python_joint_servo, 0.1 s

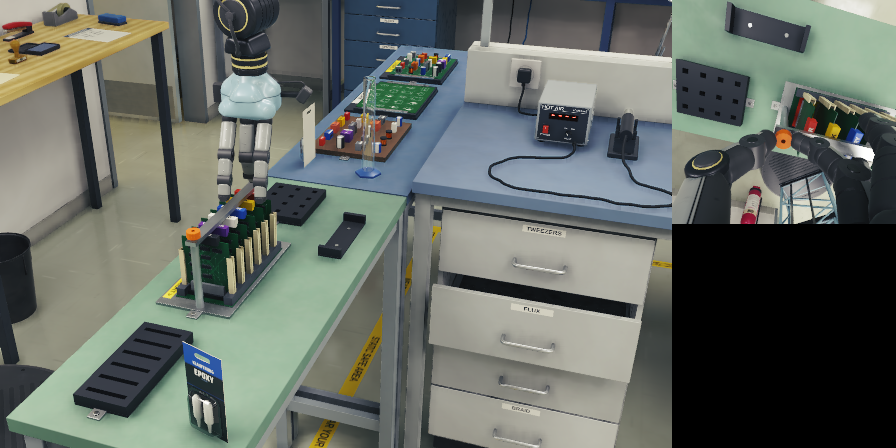R joints -6 33 -32 118 31 37 73, 597 -189 899, 1 1 -100, -49 -87 -2, 15, tips 0 -21 175, 30 95 176, 0 17 177, -30 97 176. Torso joints 486. Camera 258 -1472 1470, 32 83 -46, 93 -36 0
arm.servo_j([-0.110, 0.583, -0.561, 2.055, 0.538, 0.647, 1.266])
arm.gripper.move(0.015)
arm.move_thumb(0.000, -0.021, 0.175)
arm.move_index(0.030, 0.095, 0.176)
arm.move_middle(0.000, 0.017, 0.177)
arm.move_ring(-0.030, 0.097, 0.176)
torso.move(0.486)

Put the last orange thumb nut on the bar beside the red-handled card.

arm.servo_j([-0.194, 0.613, -0.667, 2.060, 0.637, 0.671, 1.618])
arm.gripper.move(0.000)
arm.move_thumb(0.000, -0.012, 0.173)
arm.move_middle(0.000, 0.004, 0.172)
arm.move_ring(-0.030, 0.098, 0.176)
